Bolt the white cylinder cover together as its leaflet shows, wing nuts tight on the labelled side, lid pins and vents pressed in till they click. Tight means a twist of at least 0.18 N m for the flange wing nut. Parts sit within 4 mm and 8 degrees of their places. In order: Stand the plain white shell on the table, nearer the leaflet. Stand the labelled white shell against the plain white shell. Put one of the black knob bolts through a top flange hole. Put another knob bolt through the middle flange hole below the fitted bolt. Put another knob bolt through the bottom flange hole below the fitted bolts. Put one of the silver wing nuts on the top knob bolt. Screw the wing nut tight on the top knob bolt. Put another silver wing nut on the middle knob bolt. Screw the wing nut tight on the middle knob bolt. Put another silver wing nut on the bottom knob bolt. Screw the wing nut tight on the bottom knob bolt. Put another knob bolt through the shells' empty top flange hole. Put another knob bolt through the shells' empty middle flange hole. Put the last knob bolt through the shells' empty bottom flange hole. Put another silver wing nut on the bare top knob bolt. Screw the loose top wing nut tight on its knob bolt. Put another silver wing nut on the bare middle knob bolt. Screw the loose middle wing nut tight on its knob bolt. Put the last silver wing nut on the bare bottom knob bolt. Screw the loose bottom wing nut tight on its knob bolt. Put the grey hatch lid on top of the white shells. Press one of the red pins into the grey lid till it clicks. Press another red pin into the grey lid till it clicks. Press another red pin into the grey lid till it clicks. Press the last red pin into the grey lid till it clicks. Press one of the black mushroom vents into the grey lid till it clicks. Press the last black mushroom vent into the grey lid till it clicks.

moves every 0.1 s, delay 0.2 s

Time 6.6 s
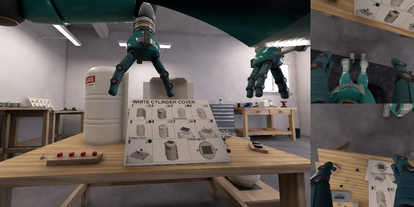C497 R592490331500600499404500473126t500425646i512574647m488574647e609421259 L493491316500600500596500528126t500575645i512426647m488426647e424449293 E484497

hold
E510505
E534518
E567535
E599552
E621563
E628567
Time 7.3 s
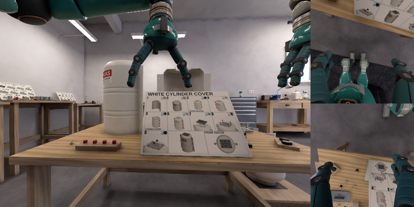C502 R609488312500600499400500490126t500425646i512574647m488574647e613418239 L509489315500600500599500511126t500575645i512426647m488426647e437447304 E494502

E620563
E597551
E562532
hold
hold
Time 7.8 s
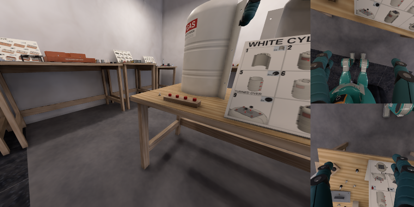C521 R640480231499600499414500550126t500425646i512574647m488574647e600410169 L560480292500600499587500450126t500575645i512426647m488426647e495439326 E530521

hold
hold
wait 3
R500498500 L500498500
R500494500e499494500 L500494500e500497499
R500489500e498487500 L500489499e500493498
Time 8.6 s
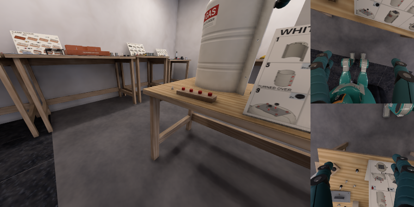C523 R640479221499600499417500556126t500425646i512574647m488574647e596409162 L564479287500600499583500445126t500575645i512426647m488426647e502438326 E534523

R500485500e498482500 L499485499e500488498
R499481500e498480500 L499481500e499484497
R499477500e497478500 L500477500e499481496
R500474499500500500500e496477501 L500474500e499479495
R501475500e497478500 L500475500501500500500e499479496
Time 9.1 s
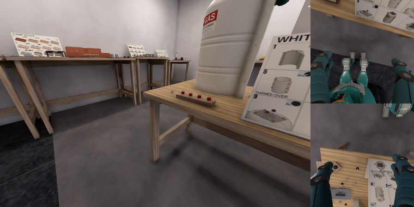C523 R640478221499600500417500556126t500425646i512574647m488574647e595408162 L564479287500600500583500445126t500575645i512426647m488426647e502439325 E534523

R500479500e499480500 L500479500e499481497
R500481500e499481499 L501481500e498482497
R500480501501500500500e499481499 L501479500e498481497
R500481500e499481499 L500480500e498481498
R500480500e499481499 L500480500e497480498
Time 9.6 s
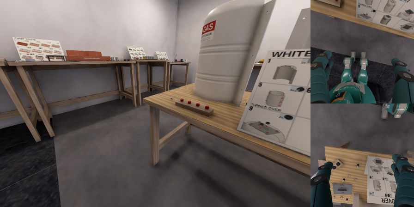C523 R639476220500600500417500556126t500425646i512574647m488574647e593407162 L564476287500600500583500445126t500575645i512426647m488426647e501439322 E534523

R500480500e500481499 L500481500e498481498
R500478500e500480499 L500479500500500499500e498479497
R500479500e500480499 L500479500e497479497
R500481500e500480499 L500480500e498479497
R500479500500500499500e500480498 L500479499e498478495
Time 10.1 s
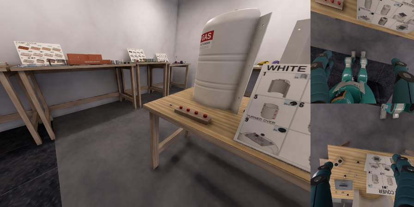C523 R639475219500600501417499556126t500425646i512574647m488574647e592407161 L563476286501600500583500444126t500575645i512426647m488426647e499438319 E534523

R500479500e500480497 L500479500e497478495
R499479499e500479497 L499478500501500500500e497477495
R500479499e501479497 L499478500e497476494
R500478500e501479498 L500478499e496476494
R500479500501500500500e501480498 L500480499e496477493
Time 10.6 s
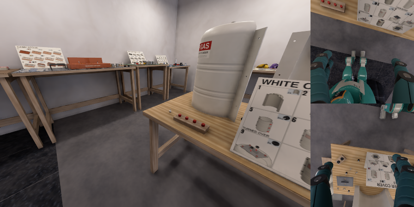C523 R638475218500600500417500556126t500425646i512574647m488574647e592408159 L562476284501600501583500445126t500575645i512426647m488426647e497438315 E534523

R500480500e501480497 L500480499e495477493
R499480500e502480497 L500480500e494476491
R500479499e501479498 L500479500e494475490
R500480499e500480499 L500480500e494476488
R500482500e500481500 L500482500e494478487
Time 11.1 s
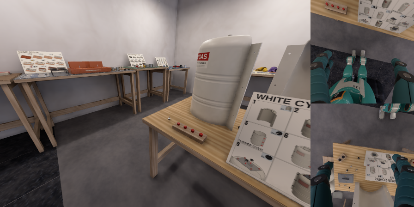C523 R636478216500600501417499556126t500425646i512574647m488574647e592411156 L561478283501600501583500445126t500575645i512426647m488426647e494439310 E534523

R500485501e498480503 L500485500e493480485
R500489501499500500500e496479508 L500489500499500500500e493482483
R501494501e495485510 L501495501e495489486
R501501502499500501500e498493509 L501501502499500501500e499497493
R501505502e500499506 L501505502499500501500
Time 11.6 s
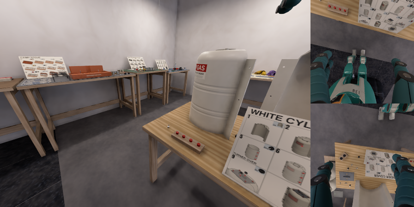C523 R636484215500600500417500556126t500425646i512574647m488574647e590415157 L560484282501600501583500445126t500575645i512426647m488426647e489442301 E534523

hold
hold
L499497499
hold
hold
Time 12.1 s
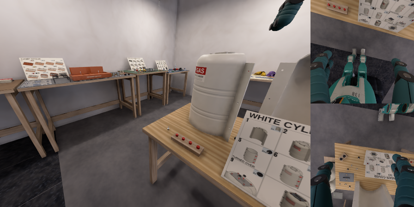C523 R636487216499600499417500556126t500425646i512574647m488574647e589416160 L561488282500600499583500445126t500575645i512426647m488426647e489445299 E534523

B500501499
B500502499
B500504498
B500505497
R500499500 B500506496
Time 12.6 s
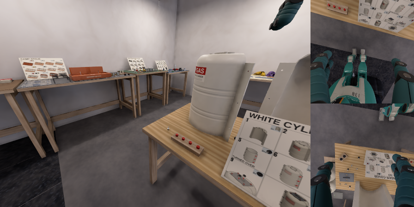C523 R636487216499600499417500556126t500425646i512574647m488574647e589416160 L561488282500600500583500445126t500575645i512426647m488426647e489445299 E534523

B500507496
B500508495
B500509495
B500511494
B500512493
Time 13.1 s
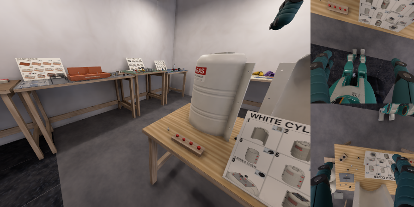C523 R636487216499600499417500556126t500425646i512574647m488574647e589416160 L561488282500600500583500445126t500575645i512426647m488426647e489445299 E534523

B500513492
B500514492
B500515491
B500516490
B500517490
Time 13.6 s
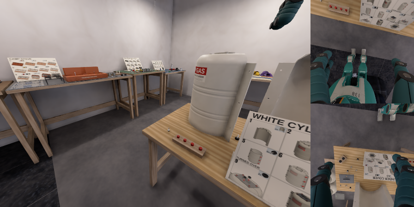C523 R636487216499600500417500556126t500425646i512574647m488574647e589416160 L561488282500600500583500445126t500575645i512426647m488426647e489445299 E534523

B500518490
B500519489
B500520488
B500522487
B500523486
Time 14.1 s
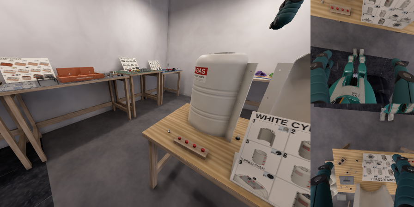C523 R636487216499600500417500556126t500425646i512574647m488574647e589416160 L561488282500600500583500445126t500575645i512426647m488426647e489445299 E534523

B500523486
B500524486
B500525485
B500526484
B500527484
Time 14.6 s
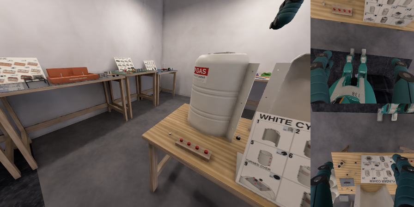C523 R636487216499600500417500556126t500425646i512574647m488574647e589416160 L561488282500600500583500445126t500575645i512426647m488426647e489445299 E534523

B500529483
B501529483
B501530482
B500531482
B500531482
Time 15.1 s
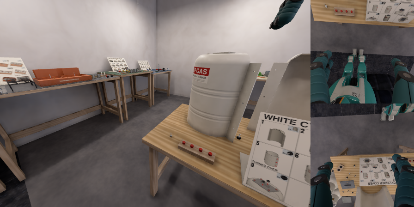C523 R636487216499600500417500556126t500425646i512574647m488574647e589416160 L561488282500600500583500445126t500575645i512426647m488426647e489445299 E534523

B500532481
B500533480
B500534480
B501534480
B501534480
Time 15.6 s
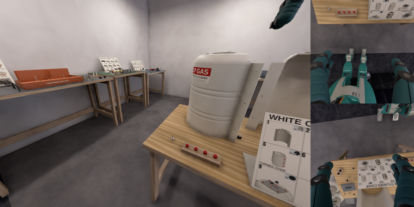C523 R636487216499600500417500556126t500425646i512574647m488574647e589416160 L561488282500600500583500445126t500575645i512426647m488426647e489445299 E534523

B500535479
B500536479
B500537478
B501538478
B501538478
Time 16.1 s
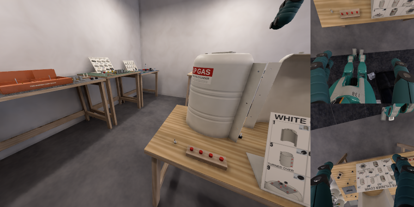C523 R636487216499600500417500556126t500425646i512574647m488574647e589416160 L561488282500600500583500445126t500575645i512426647m488426647e489445299 E534523

B500538477
B500538477
B501538477
B501539477
B500540477
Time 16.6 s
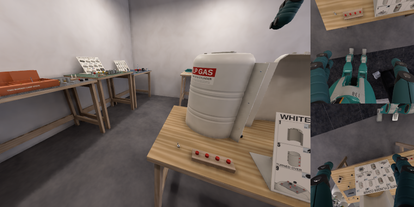C523 R636487216499600500417500556126t500425646i512574647m488574647e589416160 L561488282500600500583500445126t500575645i512426647m488426647e489445299 E534523

B500540477
B501540476
B501540476
B500540476
B500540476
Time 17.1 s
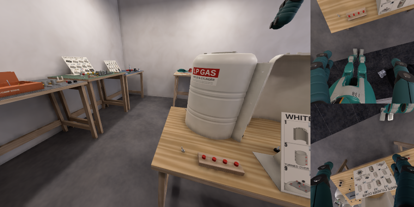C523 R636487216499600500417500556126t500425646i512574647m488574647e589416160 L561488282500600500583500445126t500575645i512426647m488426647e489445299 E534523

B501541476
B501541476
B501541476
B500541475
B500541476
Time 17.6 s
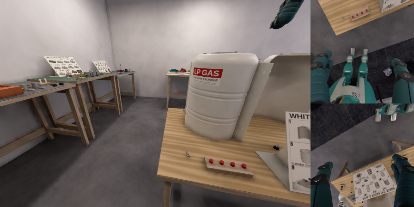C523 R636487216499600500417500556126t500425646i512574647m488574647e589416160 L561488282500600500583500445126t500575645i512426647m488426647e489445299 E534523

B501541476
B501541476
B500541475
B500541476
B501540476
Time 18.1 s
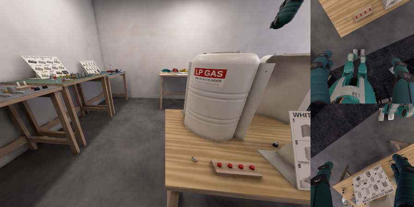C523 R636487216499600500417500556126t500425646i512574647m488574647e589416160 L561488282500600500583500445126t500575645i512426647m488426647e489445299 E534523

B501540476
B501539477
B500540477
B500539477
B500539477
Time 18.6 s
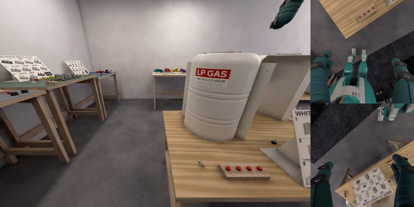C523 R636487216499600500417500556126t500425646i512574647m488574647e589416160 L561488282500600500583500445126t500575645i512426647m488426647e489445299 E534523

B501538477
B501538477
B500537478
B500537478
B500537479
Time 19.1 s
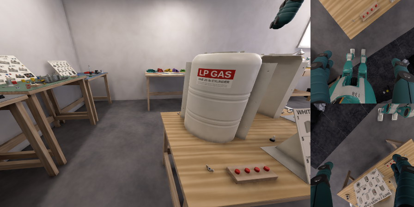C523 R636487216499600500417500556126t500425646i512574647m488574647e589416160 L561488282500600500583500445126t500575645i512426647m488426647e489445299 E534523

B501536479
B501535479
B500534479
B500534480
B500533481
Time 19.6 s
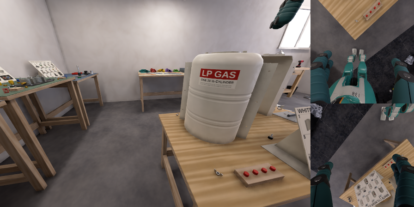C523 R636487216499600500417500556126t500425646i512574647m488574647e589416159 L561488282500600500583500445126t500575645i512426647m488426647e489445299 E534523

B500533481
B501532481
B501531481
B500530482
B500529483
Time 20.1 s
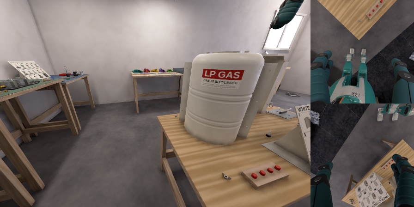C523 R636487216499600500417500556126t500425646i512574647m488574647e589416160 L561488282500600500583500445126t500575645i512426647m488426647e489445299 E534523

B500528483
B500527484
B500527484
B500526485
B500525485
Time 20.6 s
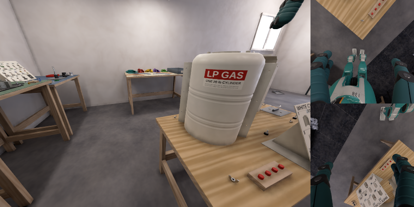C523 R636487216499600500417500556126t500425646i512574647m488574647e589416160 L561488282500600500583500445126t500575645i512426647m488426647e489445299 E534523

B500524486
B500523486
B500522487
B500521488
B500520488
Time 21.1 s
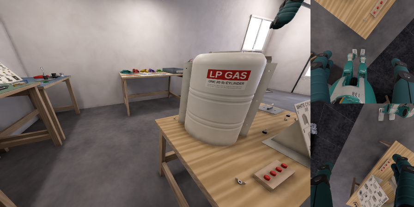C523 R636487216499600500417500556126t500425646i512574647m488574647e589416160 L561488282500600500583500445126t500575645i512426647m488426647e489445299 E534523

B500519488
B500518489
B500517490
B500516491
B500515492
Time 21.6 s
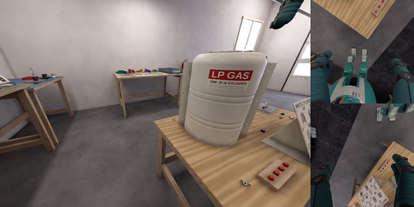C523 R636487216499600500417500556126t500425646i512574647m488574647e589416160 L561488282500600500583500445126t500575645i512426647m488426647e489445299 E534523

B500514492
B500513492
B500511493
B500510494
B500509495
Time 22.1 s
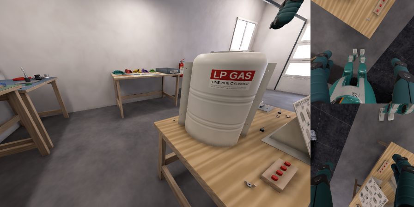C523 R636487216499600500417500556126t500425646i512574647m488574647e589416160 L561488282500600500583500445126t500575645i512426647m488426647e489445299 E534523

B500507496
B500506496
B500506497
B500505497
B500503498
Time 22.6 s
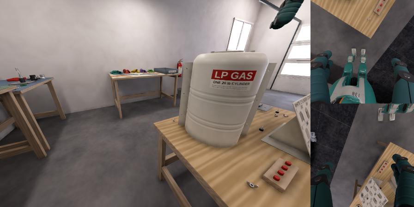C523 R636487216499600500417500556126t500425646i512574647m488574647e589416160 L561488282500600500583500445126t500575645i512426647m488426647e489445299 E534523

hold
hold
B500501499
B500502499
B500503498
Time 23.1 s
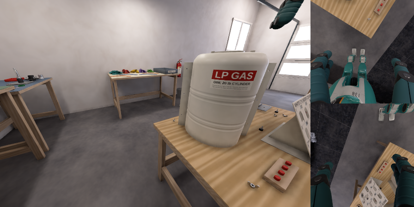C523 R636487216499600500417500556126t500425646i512574647m488574647e589416160 L561488282500600500583500445126t500575645i512426647m488426647e489445299 E534523

B500505497
B500506496
B500507495
B501508494
B501509494
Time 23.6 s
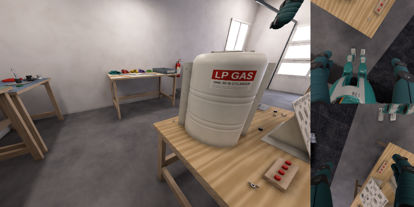C523 R636487216499600500417500556126t500425646i512574647m488574647e589416160 L561488282500600500583500445126t500575645i512426647m488426647e489445299 E534523

B500511493
B500512492
B500513491
B500514490
B500516490
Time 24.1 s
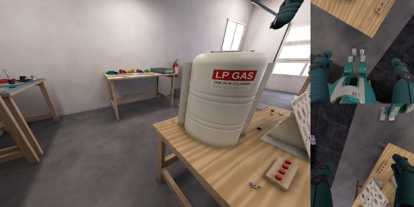C523 R636487216499600500417500556126t500425646i512574647m488574647e589416160 L561488282500600500583500445126t500575645i512426647m488426647e489445299 E534523

B501517489
B501518488
B501519487
B500520486
B500521485
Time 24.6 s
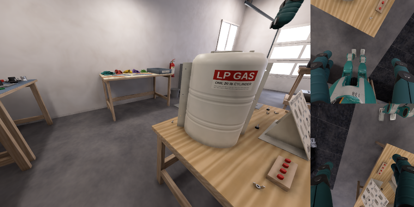C523 R636487216499600500417500556126t500425646i512574647m488574647e589416160 L561488282500600500583500445126t500575645i512426647m488426647e489445299 E534523

B501522485
B501523485
B501524484
B501526482
B500526482
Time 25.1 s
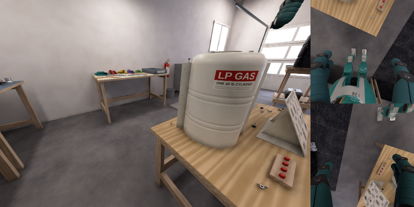C523 R636487216499600500417500556126t500425646i512574647m488574647e589416160 L561488282500600500583500445126t500575645i512426647m488426647e489445299 E534523

B500527482
B501528481
B501529480
B501531479
B501531479
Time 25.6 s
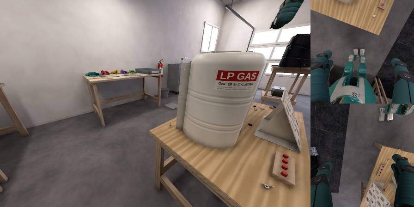C523 R636487216499600500417500556126t500425646i512574647m488574647e589416160 L561488282500600500583500445126t500575645i512426647m488426647e489445299 E534523

B501531479
B501532478
B501533477
B502534477
B502535477
